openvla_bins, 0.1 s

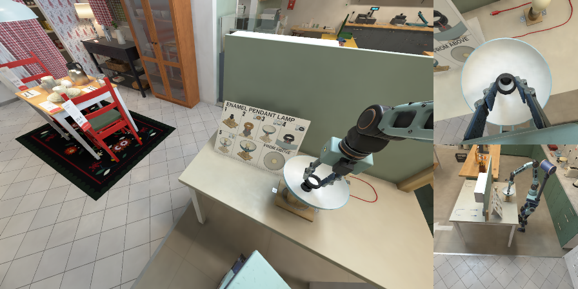R 363 122 527, 3 60 80, 88 36 -31, 49. Base. Head 48 47. Camera 669, 0 -68 -73

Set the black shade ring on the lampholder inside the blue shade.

128 132 132 128 128 128 76 128 128 128 128 128
